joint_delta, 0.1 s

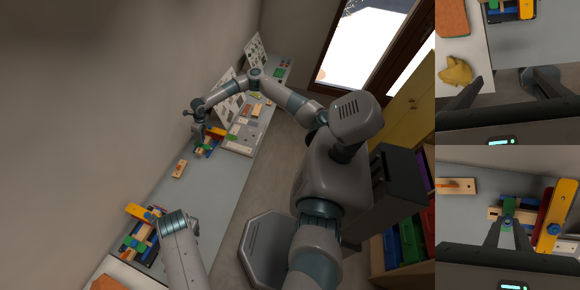R joints 94 36 -106 88 -86 77 -125, 671 -234 122, -1 0 -100, -7 -100 0, 29. L joints -20 121 22 128 113 -72 45, 430 394 297, 0 0 -100, 0 -100 0, 128. Torso joints 688. Base. Camera 272 511 1052, 24 -60 -76, -93 -36 0

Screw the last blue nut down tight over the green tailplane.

R489497499497491489484472 B500500500
